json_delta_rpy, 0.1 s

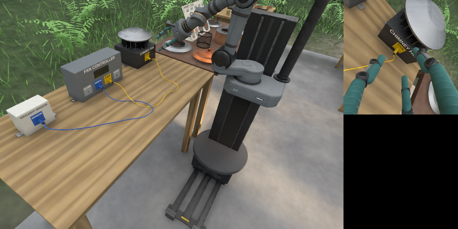R 121 -527 994, -3 -74 -68, -2 -68 74, 72. Base. Camera 1128 94 1477, -67 -33 -66, -51 86 8

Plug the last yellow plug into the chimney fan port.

{"arm": {"position": {"x": -0.2, "y": 1.2, "z": 3.2}, "grip": 0.60}}
